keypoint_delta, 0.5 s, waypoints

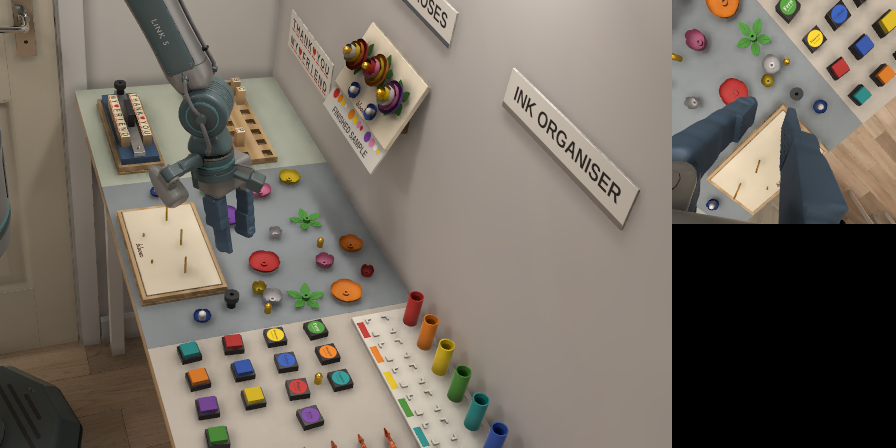R -60 926 1090, 18 98 -10, -63 4 -77, 34. Base. Camera 1886, 8 62 78, 99 -13 0

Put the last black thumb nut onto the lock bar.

R531558431466508521451503522 B500500500
